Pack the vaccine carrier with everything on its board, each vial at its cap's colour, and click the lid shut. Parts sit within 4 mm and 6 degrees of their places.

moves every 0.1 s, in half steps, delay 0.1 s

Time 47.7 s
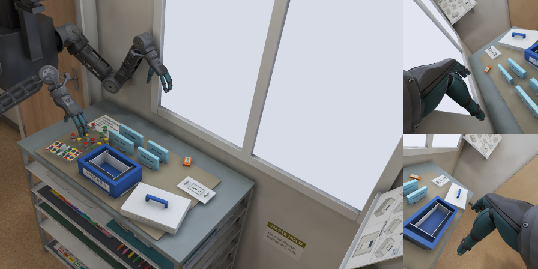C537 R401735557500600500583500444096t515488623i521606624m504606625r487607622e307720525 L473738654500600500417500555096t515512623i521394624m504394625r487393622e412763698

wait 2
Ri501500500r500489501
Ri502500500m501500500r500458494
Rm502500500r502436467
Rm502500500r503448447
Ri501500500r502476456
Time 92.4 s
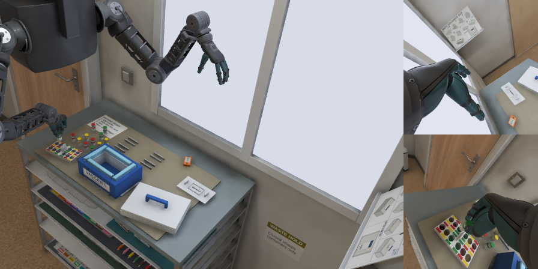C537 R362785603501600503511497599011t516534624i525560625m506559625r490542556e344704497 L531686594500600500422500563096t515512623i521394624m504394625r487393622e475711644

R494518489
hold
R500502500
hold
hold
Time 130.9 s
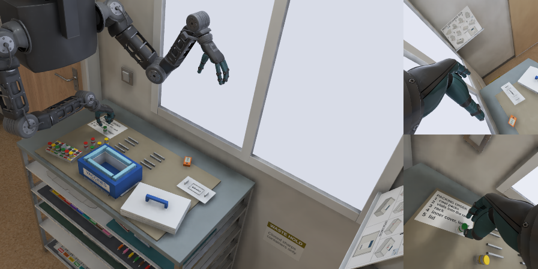C537 R408796648500600500572500569028t515525624i524568626m506568625r490540566e349734551 L531686594500600500422500563096t515512623i521394624m504394625r487393622e475711644

hold
hold
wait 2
R500518500
R500534500t500505500i499493499m500496500
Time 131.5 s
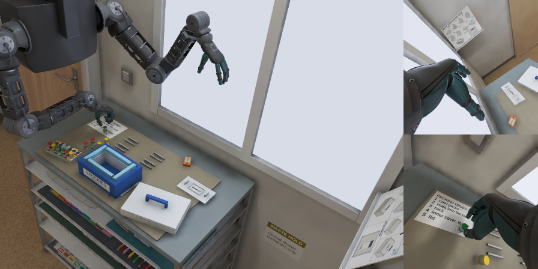C537 R408796648500600500572500569028t515525624i524568626m506568625r490540566e349734551 L531686594500600500422500563096t515512623i521394624m504394625r487393622e475711644

R498534500
R500522500t500505500m500496500
R500512500t500504500i500496500m500496500
R500506500t500504500i500496500m500496500
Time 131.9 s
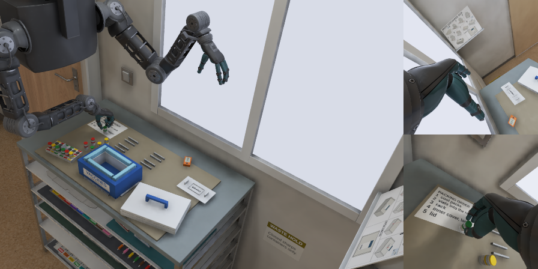C537 R408802648500600500572500570018t515530624i523562625m506564625r490540566e349734552 L531686594500600500422500563096t515512623i521394624m504394625r487393622e475711644

R500504500t500504500m500496500
R500502498498500500500t500499500i500501500m500495500
Rt501503499i500499500m500499500
Rt501508498i499497499m500498499r500500499
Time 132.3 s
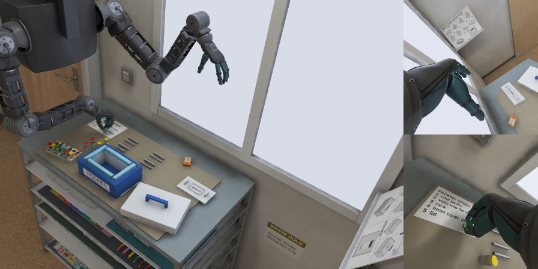C537 R408803648500600500572500569014t515531625i524560625m506561625r490540566e349734553 L531685594500600500422500563096t515512623i521394624m504394625r487393622e475711644

R500500500t501512497i499495499m500498498r500500497
R500496500t500510497
R500490500i499495498m500496498r500500497
R500484500r500500497
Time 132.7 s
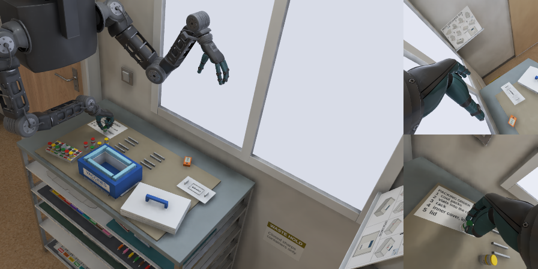C537 R408803648500600500572500570012t515533624i524560626m506561625r490540564e349734553 L531686594500600500422500563096t515512623i521394624m504394625r487393622e475711644

R500466500t501508498m499495498
R498448498r500500497
R488436490e496496474
R474436476t502510498r500501497
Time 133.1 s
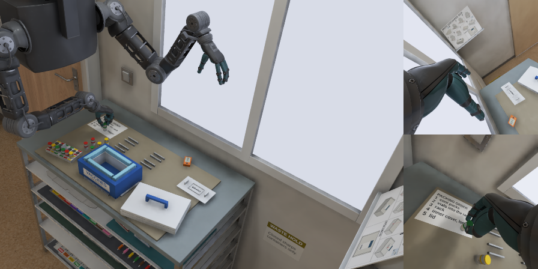C537 R408795648500600500572500569012t514533624i523559625m506561625r490540560e348734551 L531685594500600500422500563096t515512623i521394624m504394625r487393622e475711644

R448458451502500502500i500495499
R425484435t502511497i499494499m500495498r500501498
R415500422t501512496i499493498m500494498r500501499
R416500424502500500500r500501499e427468418
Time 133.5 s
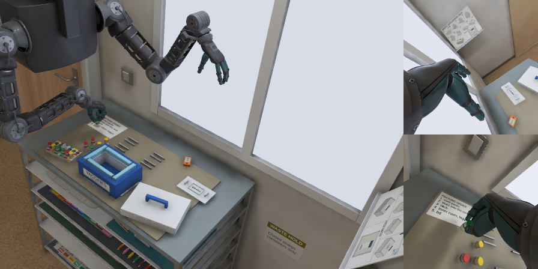C537 R398786638500600501572500569011t515534624i524560625m506561625r490541557e340732540 L531685594500600500422500563096t515512623i521394624m504394625r487393622e475711644

R416500424502500502500r500501499
R415500422502500502500r500501499
R416502424502500502500
R420504429
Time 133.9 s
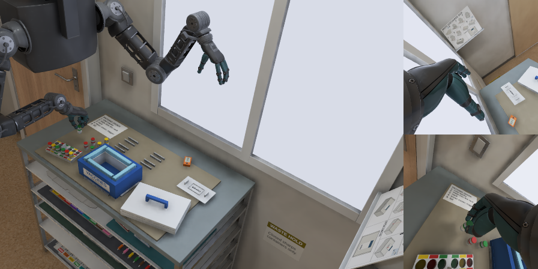C537 R380786622499600502572499569011t515534624i524559625m506560625r490543556e324723523 L531685594500600500422500563096t515512623i521394624m504394625r487393622e475711644

R441508446
R465514467
R485510484
R495504495500500502500
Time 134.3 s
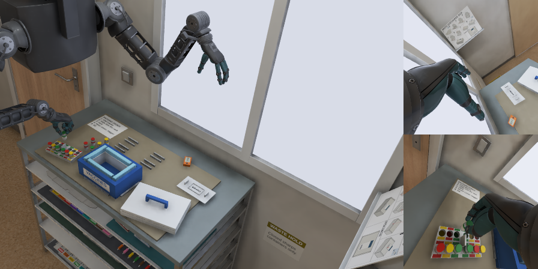C537 R367788610499600503572499570011t515533624i524559625m506560625r490543556e311713514 L531686594500600500422500563096t515512623i521394624m504394625r487393622e475711644

hold
hold
hold
hold
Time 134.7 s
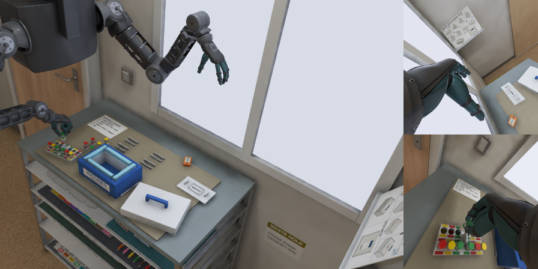C537 R366788610498600503572499570011t515533624i524559625m506560625r490543556e311713513 L531686594500600500422500563096t515512623i521394624m504394625r487393622e475711644

hold
R498514502495500497500e503506506
R496528503491500495500
R496540503491500497500
R500544502
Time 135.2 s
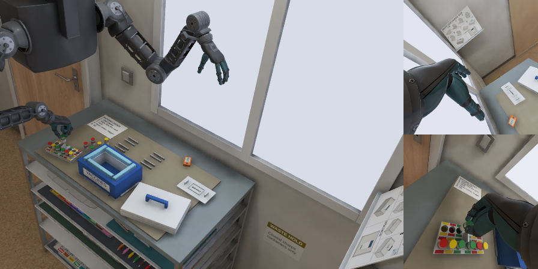C537 R366791610500600500572500570011t515533624i524559625m506560625r490543556e311714515 L531685594500600500422500563096t515512623i521394624m504394625r487393622e475711644

R502540500500500498500
R500530500
R498520500
R500516500
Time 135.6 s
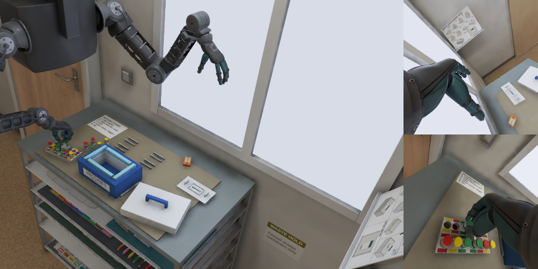C537 R366800610501600498572501570011t515533624i524559625m506560625r490543556e312716517 L531686594500600500422500563096t515512623i521394624m504394625r487393622e475711644

hold
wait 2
Rt500506498i499497499m500497499
R500498500t500499500i500499500m500499500
Rt500498500i500502500m500502500
